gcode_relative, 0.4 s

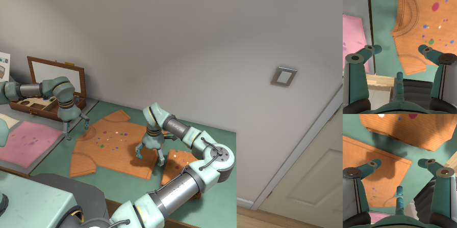R 466 -208 113, 0 0 -100, -99 15 0, 90, tips 0 -54 147, 46 26 147, -46 26 147. L 492 196 115, 0 0 -100, 65 -76 0, 89, tips 0 53 147, 45 -26 147, -45 -26 147. Base. Camera -70 -363 819, 76 13 -63, 25 -96 10

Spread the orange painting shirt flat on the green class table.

T1 G91 G1 X6.9 Y7.3 Z-29.4 A0.0 B0.0 C14.4 S77.3
T1 M100 (thumb) 0.0 4.7 0.0
T1 M100 (index) -4.2 -2.0 0.0
T1 M100 (middle) 4.2 -2.0 0.0
T2 G91 G1 X-2.3 Y-0.3 Z-30.2 A0.0 B0.0 C7.2 S76.0
T2 M100 (thumb) 0.0 -5.3 0.0
T2 M100 (index) -4.4 3.3 0.0
T2 M100 (middle) 4.4 3.4 0.0
